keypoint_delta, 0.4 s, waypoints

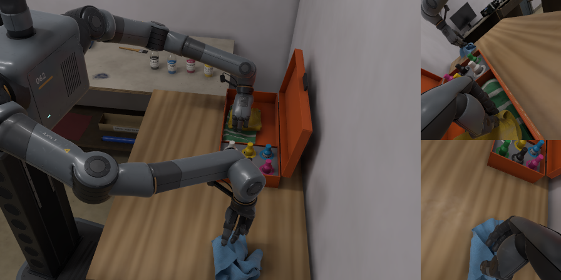R 85 942 637, -31 79 -53, 39 61 69, 28, tips 16 25 124, 26 69 125, 6 69 125, -13 40 67. L 140 1002 1171, 1 100 1, 10 -1 99, 0, tips 16 -33 123, 24 -48 124, 6 -46 124, -13 -41 58. Base. Camera 1027, 3 67 74, 100 -4 0

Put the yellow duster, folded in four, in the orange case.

R500500500499498497502503503t500500500i500500500m500500500r500500500 L499491488501498515501500515t502481494i499511496m500508495r500499499 B500500500
